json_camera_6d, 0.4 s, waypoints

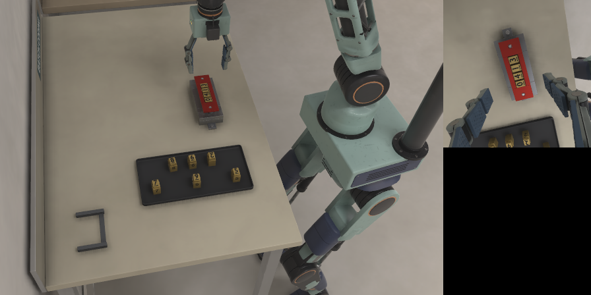R -39 -233 1409, -6 61 79, 97 -14 18, 85. Base. Camera 1134, 6 -61 -79
{"arm": {"position": [-0.039, -0.233, 1.409], "rotation": [-0.222, -0.779, 0.587, 0.973, -0.142, 0.180], "gripper": 0.085}, "base": [0.000, 0.000, 0.000]}

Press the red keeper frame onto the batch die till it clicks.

{"done": true}
